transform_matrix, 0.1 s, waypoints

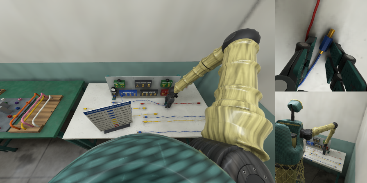R 559 -485 24, 0 0 -100, -97 26 0, 30. Base. Head -16 49. Camera 125 -23 874, 63 -18 -75, -28 -96 0
matrix: -0.255 -0.967 -0.001 0.559 -0.967 0.255 -0.002 -0.485 0.002 0.000 -1.000 0.024; gripper: 0.030
base: 0.000 0.000 0.000
head: -0.283 0.853

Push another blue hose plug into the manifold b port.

matrix: -0.255 -0.967 0.015 0.558 -0.967 0.255 -0.007 -0.486 0.003 -0.016 -1.000 0.029
